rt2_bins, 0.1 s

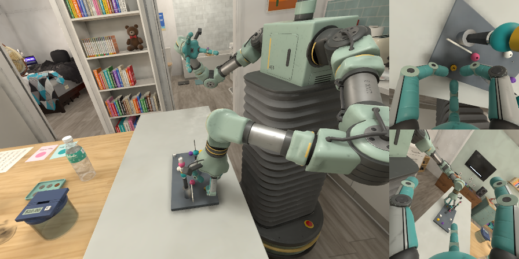R 397 -148 377, -10 99 -7, 98 11 13, 142, tips 0 -82 147, 71 41 147, -71 41 147. L 518 264 42, 19 -16 -97, 74 -62 25, 25, tips 0 20 133, 18 -10 132, -18 -11 133. Base. Camera 611 660 492, -16 -85 -51, -96 25 -11

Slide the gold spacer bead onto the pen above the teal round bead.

0 128 128 128 128 128 128 0 128 128 128 128 128 128 128 128 128 129 127 124 128 128 128 209 128 128 128 128 128 128 128 128 128 128 128 128
